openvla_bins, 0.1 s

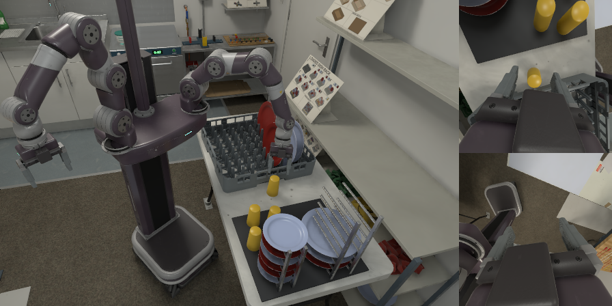R -547 64 898, -3 77 64, -70 44 -56, 94. L 219 78 1306, -6 93 36, -99 -10 10, 69. Base. Camera 1083, 3 -76 -65

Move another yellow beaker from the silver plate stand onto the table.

128 128 128 128 128 128 255 128 139 113 129 135 133 188 128 128 128
